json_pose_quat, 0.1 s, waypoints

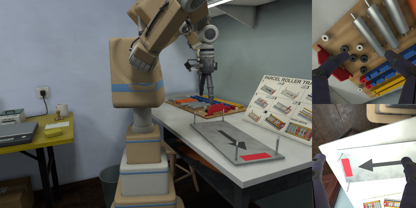R 270 -277 245, 0 0 -100, 0 100 0, 126, tips 0 -74 146, 0 74 147. L 403 356 168, -1 0 -100, 20 98 0, 61, tips 0 44 146, 0 -34 147. Base. Camera 41 -1102 428, 3 97 -24, 100 -4 -3
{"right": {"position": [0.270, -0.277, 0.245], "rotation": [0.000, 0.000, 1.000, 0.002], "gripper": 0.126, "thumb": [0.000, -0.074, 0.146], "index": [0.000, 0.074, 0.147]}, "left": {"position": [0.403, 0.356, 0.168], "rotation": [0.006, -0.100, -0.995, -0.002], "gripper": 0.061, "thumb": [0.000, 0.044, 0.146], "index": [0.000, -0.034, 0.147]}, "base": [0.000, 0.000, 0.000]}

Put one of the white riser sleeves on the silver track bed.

{"right": {"rotation": [0.000, 0.000, 1.000, -0.001]}, "left": {"position": [0.433, 0.335, 0.117], "rotation": [0.002, -0.129, -0.992, -0.002], "gripper": 0.041, "thumb": [0.000, 0.031, 0.146], "index": [0.000, -0.024, 0.147]}}
